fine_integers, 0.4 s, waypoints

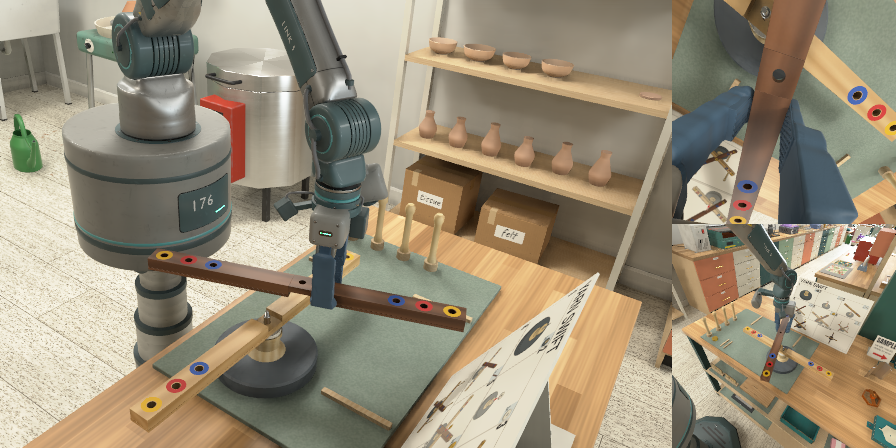R 589 -181 140, 0 0 -100, -35 94 0, 31. Base. Camera 964 -811 654, -45 75 -48, 84 54 8
58940,-18148,14043,-5511,30906,-1,3117,0,0,0

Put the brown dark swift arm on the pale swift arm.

56263,-23333,12844,-287,31418,-71,2031,2,-7,-1
